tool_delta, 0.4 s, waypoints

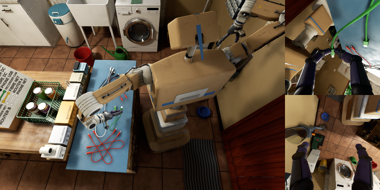R 593 784 849, 0 100 0, -97 0 -24, 126, tips 0 -74 146, 0 74 147. L -191 972 401, 64 56 53, -75 57 32, 5, tips 0 12 145, 0 -10 145. Base. Camera 1077, -3 88 48, 100 3 0

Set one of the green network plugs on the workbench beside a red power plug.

R500499500 L508537550463531505495t500479489i500530483 B500500500
